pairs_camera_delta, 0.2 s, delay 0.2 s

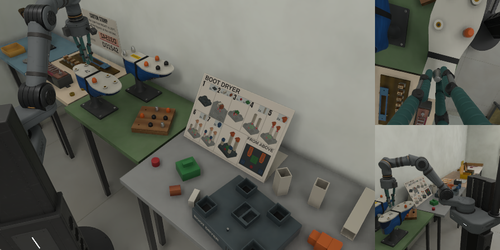R -489 -321 1497, 5 76 64, 26 61 -75, 22. Base. Camera 992, -4 -76 -65

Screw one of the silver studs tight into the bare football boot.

position x=-68 y=-12 z=+18 rotation rx=-1.0 ry=-15.2 rz=-12.4 grip=-4 | base forward=+0 left=+0 turn_left=+0.0
